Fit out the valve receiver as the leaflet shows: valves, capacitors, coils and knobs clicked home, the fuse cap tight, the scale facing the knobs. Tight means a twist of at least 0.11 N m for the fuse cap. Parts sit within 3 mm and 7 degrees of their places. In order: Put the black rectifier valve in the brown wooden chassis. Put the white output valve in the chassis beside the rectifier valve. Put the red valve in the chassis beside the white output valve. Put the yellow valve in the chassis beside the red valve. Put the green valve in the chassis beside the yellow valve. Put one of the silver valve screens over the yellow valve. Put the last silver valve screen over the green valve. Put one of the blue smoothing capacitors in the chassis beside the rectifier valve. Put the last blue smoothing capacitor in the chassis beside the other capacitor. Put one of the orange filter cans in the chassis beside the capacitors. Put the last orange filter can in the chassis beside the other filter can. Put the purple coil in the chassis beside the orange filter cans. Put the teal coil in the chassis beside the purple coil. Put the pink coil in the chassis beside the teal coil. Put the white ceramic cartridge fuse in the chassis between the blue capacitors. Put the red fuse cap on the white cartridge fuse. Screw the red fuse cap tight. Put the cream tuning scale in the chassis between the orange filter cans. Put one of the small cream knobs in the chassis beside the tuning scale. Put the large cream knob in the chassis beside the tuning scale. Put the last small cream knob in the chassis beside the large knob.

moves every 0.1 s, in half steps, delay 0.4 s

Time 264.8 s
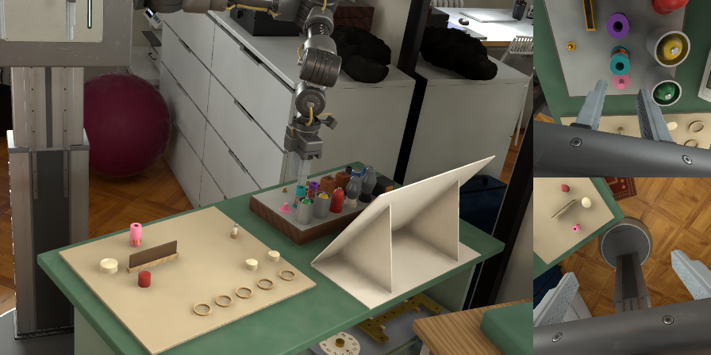C527 R404609574500600500406500465110e344540559 L541700635500600499540499409036e544606691

L408500433500510500500e495508398
L406500438500512500500e491490391
L404500439500512500500e481488381
L403502443500512500500e476486383
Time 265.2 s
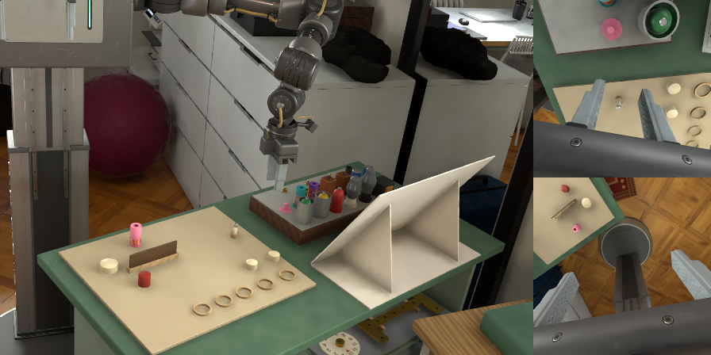C527 R404609574500600500406500465110e344540559 L524699619500600500533500406041e545608672

L398504447501510502500e467488382
L396504452501510502500e459494385
L394504457500512500500e449506387
L391508462500512500500e441506387
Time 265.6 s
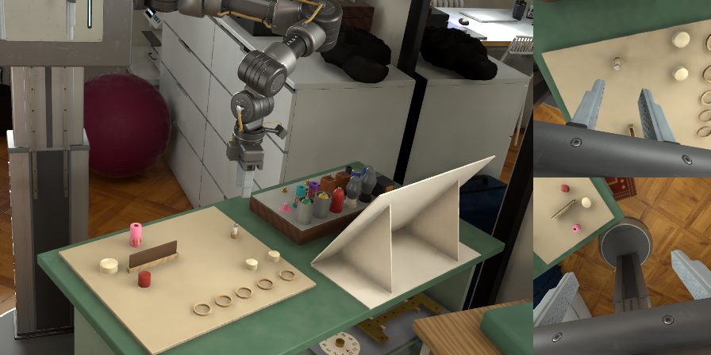C527 R404609574500600500406500465110e344539558 L504699607500600500526500403041e542606649

L392512466498510501500e431500391
L392514471500510500500e424500393
L389518476500512500500
L395524480500510500500
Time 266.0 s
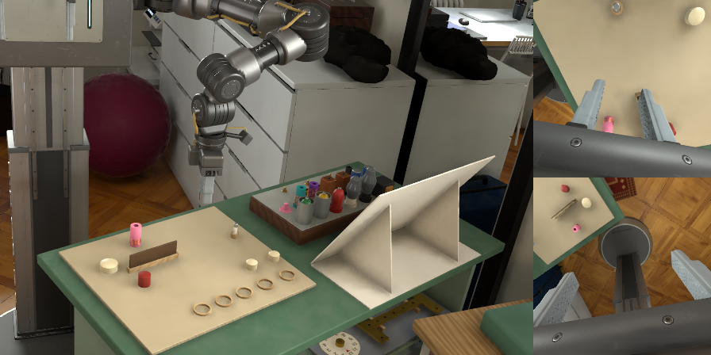C527 R404609574500600500406500465110e344540559 L483700599500600500518500402041e531606625

L410530485500508500500
L432536493
L459544498
L483542500
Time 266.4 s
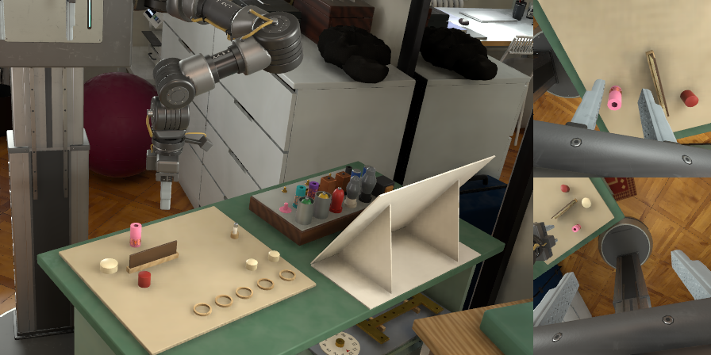C527 R404609574500600500406500465110e344540559 L461704594501600500511500401041e515609605

L496532499
L500518500
hold
L500502500
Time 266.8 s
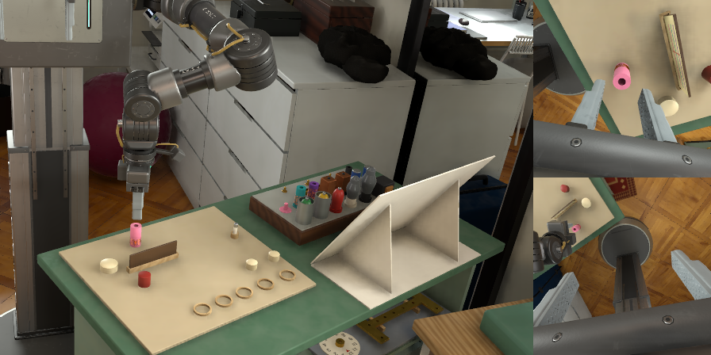C527 R404609574500600500406500465110e344540559 L451712593501600501509500400041e505617599

hold
hold
L500510500
L498524501
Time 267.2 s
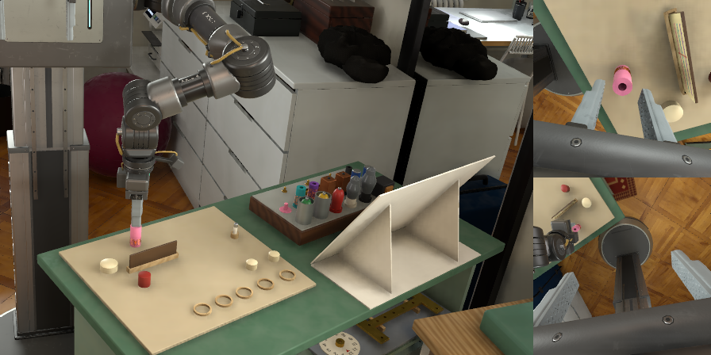C527 R404609574500600500406500465110e344540559 L451715593500600500509500400041e505619599

L498536501
L498542501e495526504
L500536500
L500524500
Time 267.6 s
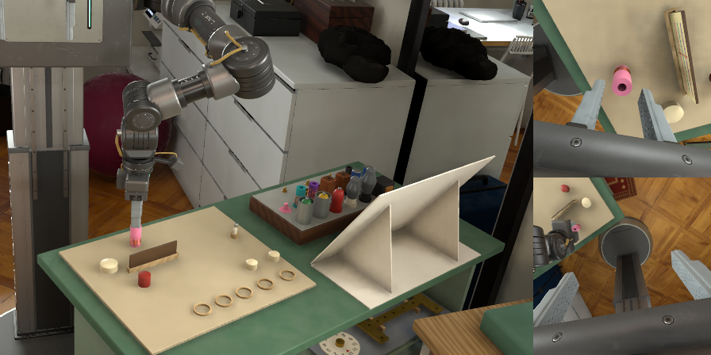C527 R404609574500600500406500465110e344540559 L451717593500600500509500400041e505621599

L500512500
hold
hold
L500500500500502500460
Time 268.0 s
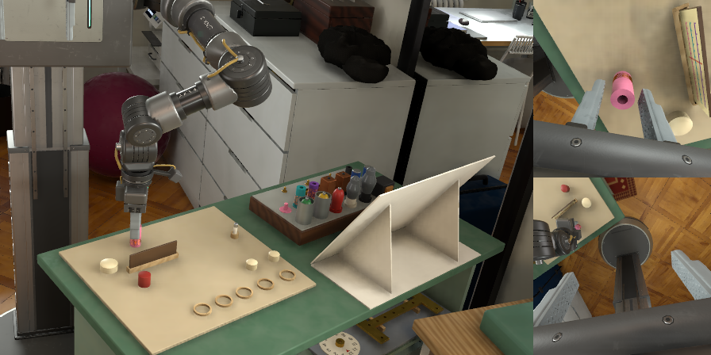C527 R404609574500600500406500465110e344540558 L451724592500600500509500400041e504625600

hold
hold
hold
L500498500
L500494500
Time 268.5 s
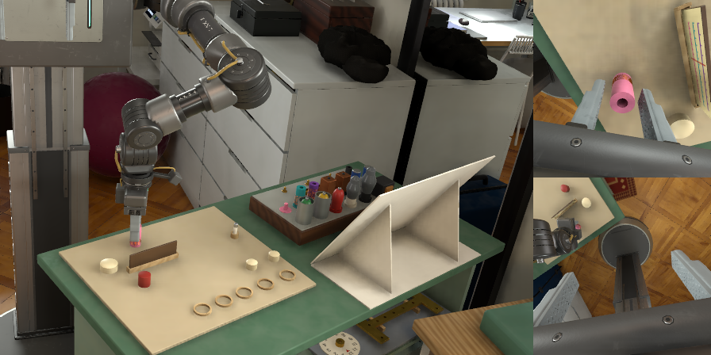C527 R404609574500600500406500465110e344540558 L451724592500600500508500400031e504626600

L500486500
L500474500
L500464500
L498458501
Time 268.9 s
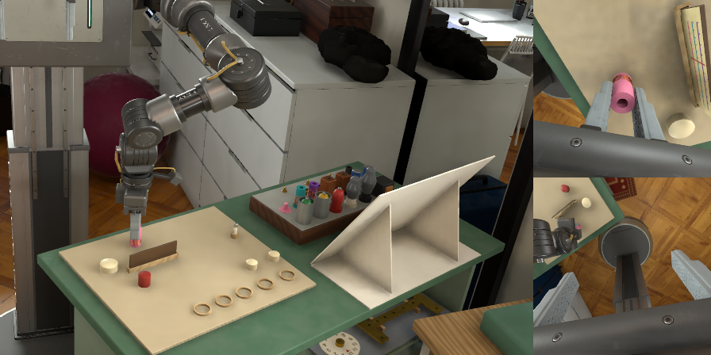C527 R404609574500600500406500465110e344540558 L451724592500600500508500400024e504626600

L498460501
L500470500
L500482500
L500490500
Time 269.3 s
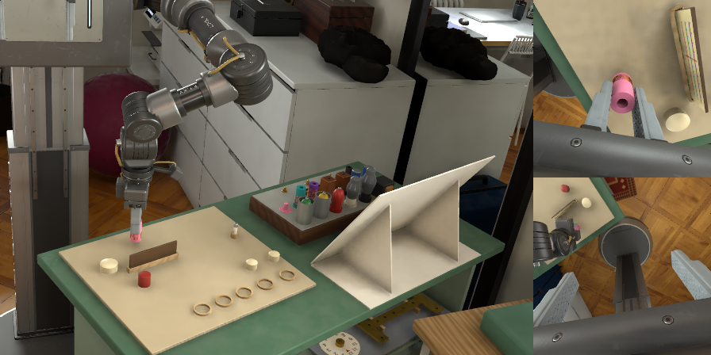C527 R404609574500600500406500465110e344540558 L451719592500600500508500400024e505621599

hold
hold
hold
L503490501
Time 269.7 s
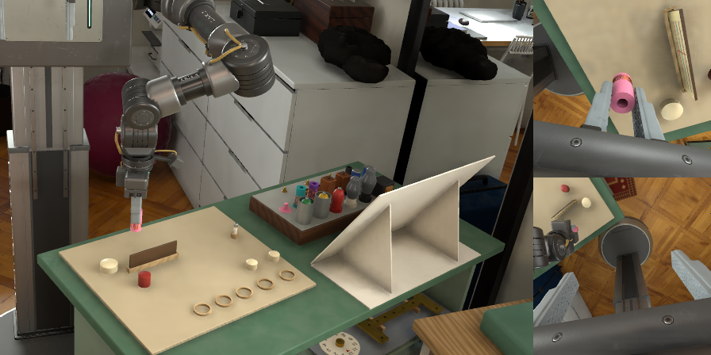C527 R404609574500600500406500465110e344540558 L451713593500600500508500400024e505618599

L510478505
L531466516
L555462529e556462537
L580464540e579460561
L593472547e586468580
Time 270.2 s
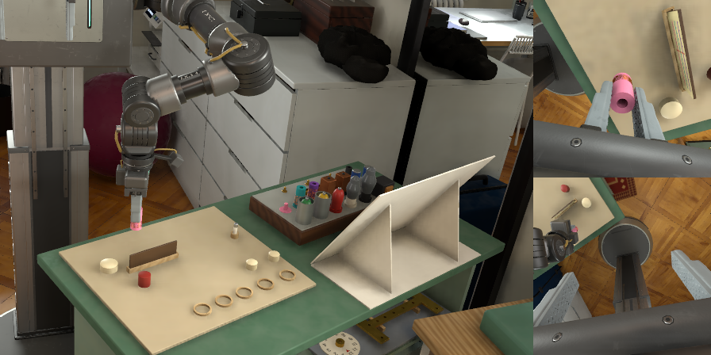C527 R404609574500600500406500465110e344540558 L451712593500600500508500400024e506616599

L601480551e592474597
L603484550e588478609
L604488552e581484620
L602490553500500500500e568486626
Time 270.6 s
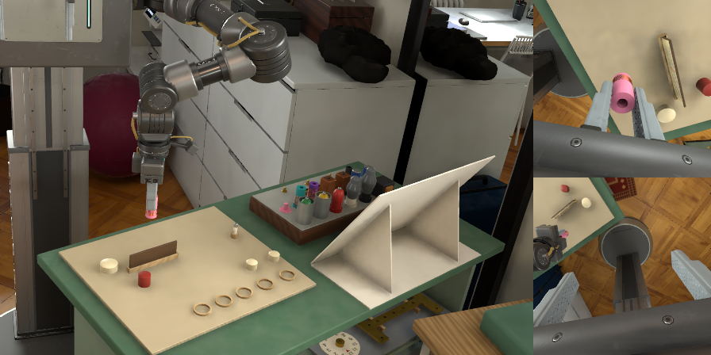C527 R404609574500600500406500465110e344540559 L463705599500600500508500400024e520609611

L600496554e558486628
L602496553e549486631
L601498551e534490626
L603498550
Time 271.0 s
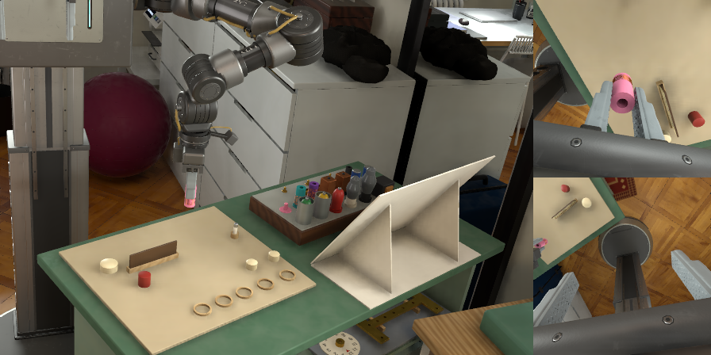C527 R404609574500600500406500465110e344540558 L485702609500600500508500400024e536606634

L603500550
L600498549
L598498550
L596500549
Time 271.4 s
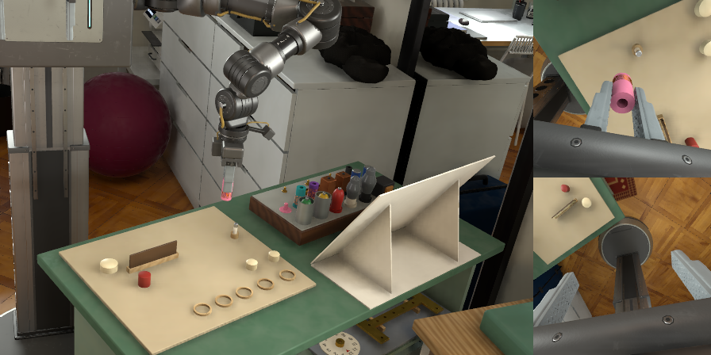C527 R404609574500600500406500465110e344540558 L506701619500600500508500400024e544603661

L582506541
L565514532
L539524520
L518534508
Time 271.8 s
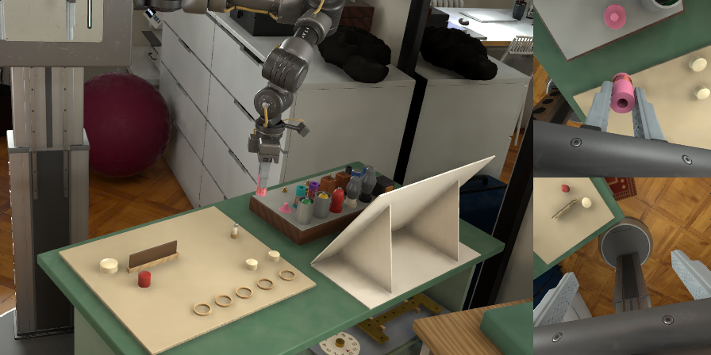C527 R404609574500600500406500465110e344540558 L526701629500600500508500400024e545603682

L505532502
L502524499500498500500
L500512500
L500504500500500500500
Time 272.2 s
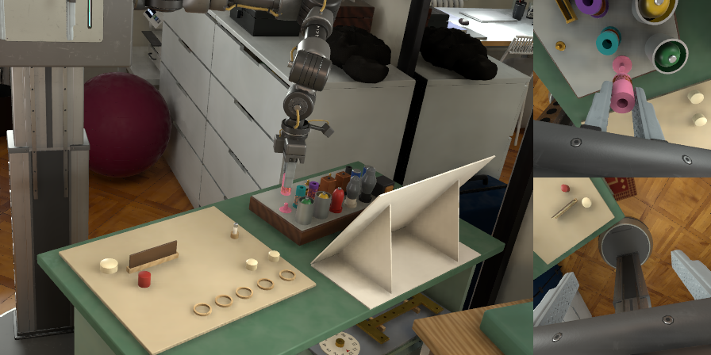C527 R404609574500600500406500465110e344540558 L538705635500600500508500400024e544605687

hold
hold
hold
L498502501
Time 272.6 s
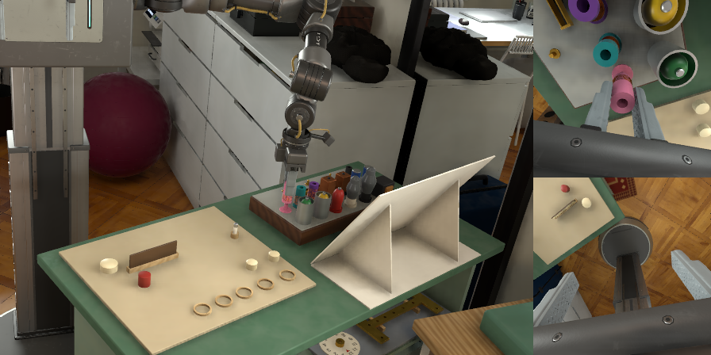C527 R404609574500600500406500465110e344540559 L538709635500600500509500400024e545605686

L498506501
L498510501
L500512500
L500512500
L500514500
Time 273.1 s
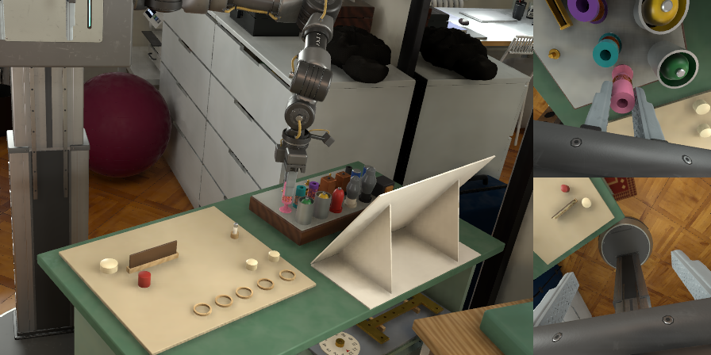C527 R404609574500600500406500465110e344540559 L538710635500600500509500400024e545606685

L500514500
L498514501e502496489
L498514501e501498491
L500512500
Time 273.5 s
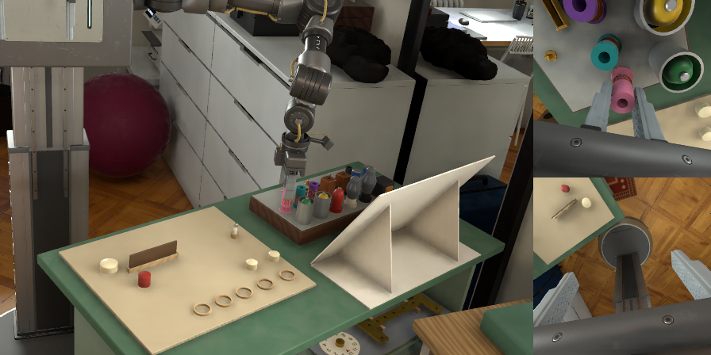C527 R404609574500600500406500465110e344540559 L538712635500600500509500400024e545606684

L500508500
hold
L498502501
L498498501
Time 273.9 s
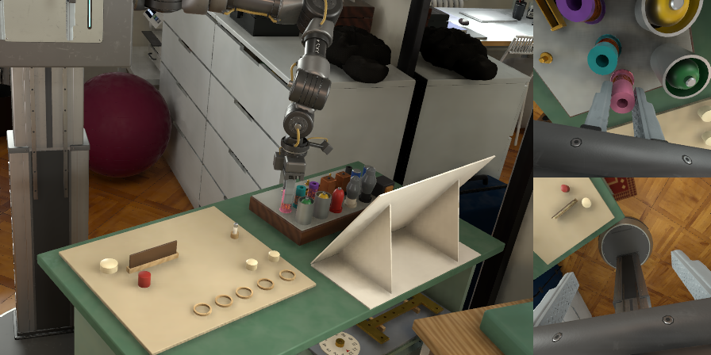C527 R404609574500600500406500465110e344540559 L538715635500600500508500400024e545606682

hold
hold
hold
hold
